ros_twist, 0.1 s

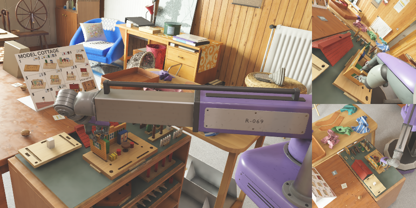R 532 503 123, 3 -6 -100, 41 -91 7, 4, tips 16 42 122, 24 60 122, 7 61 123, -8 29 69, -17 31 62. Base. Camera -299 714 692, 80 -42 -43, -42 -90 10

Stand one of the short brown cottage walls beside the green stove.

twist: {linear: {x: 0.008, y: -0.036, z: -0.012}, angular: {x: 0.22, y: 0.22, z: -0.09}}
gripper: {position: 0.000}
thumb: {thumb_x: 0.000, thumb_y: 0.000, thumb_z: 0.000}
index: {index_x: 0.000, index_y: 0.000, index_z: 0.000}
middle: {middle_x: 0.000, middle_y: 0.000, middle_z: 0.000}
ring: {ring_x: 0.000, ring_y: 0.000, ring_z: 0.000}
little: {little_x: 0.000, little_y: 0.000, little_z: 0.000}
cmd_vel: {linear: {x: 0.000, y: 0.000}, angular: {z: 0.00}}
